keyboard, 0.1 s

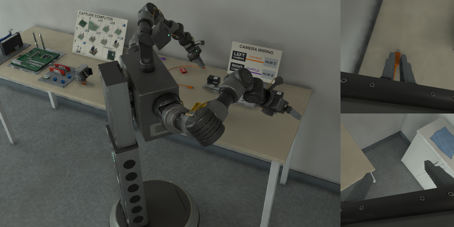R 411 955 1155, 71 69 17, 52 -35 -77, 110. L 150 1322 2117, 51 83 -21, -39 0 -92, 12. Base. Camera 1366, -3 63 78, 100 4 0

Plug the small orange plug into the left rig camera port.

L> r14 s1 q7 j3 x12
